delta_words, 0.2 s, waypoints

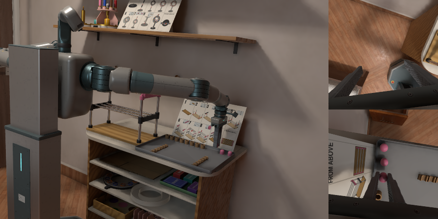R 350 551 1641, 0 100 0, -54 0 -84, 24. L -702 341 1999, 0 100 0, 99 0 -13, 128. Base. Camera 602, 2 22 98, 100 -8 0

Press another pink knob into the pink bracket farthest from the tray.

R left 41 up 50 away 12 ccw 6 close 24 L right 0 tipaway 0 B500500500
